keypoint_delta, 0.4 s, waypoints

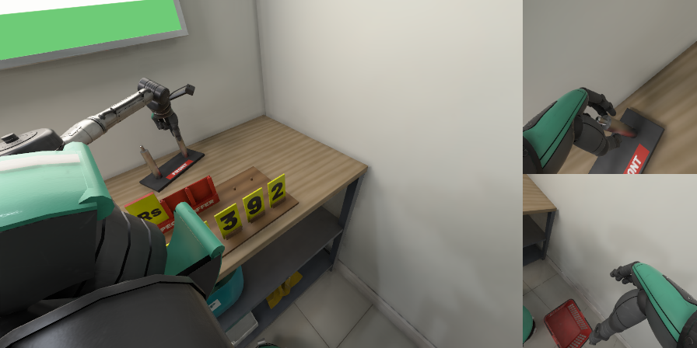R 339 93 -174, 0 100 -1, 61 0 79, 96, tips 15 -12 123, 21 106 124, 4 106 125, -13 107 122, -28 104 102. L -359 360 682, 1 100 1, 51 1 -86, 31, tips 15 -24 124, 24 -70 125, 6 -69 125, -10 -41 60, -22 -40 55. Base. Head 48 36. Camera 479, -6 65 76, 100 10 0

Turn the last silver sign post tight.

R500500500 L501502501528499528473500469t500500500i500500500m500500500r500501506l501501504 B500500500 E499499
